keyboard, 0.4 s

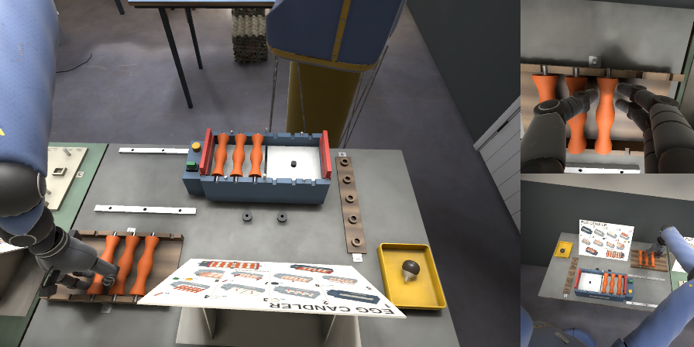R -414 707 171, -1 99 -11, -100 0 4, 30, tips 0 -27 176, 15 26 178, -15 26 178. Base. Camera 1570, -2 83 56, 100 2 0

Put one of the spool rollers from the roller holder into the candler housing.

> f4 x2 thumb 0 1 0 index 0 -1 0 middle 0 -2 0
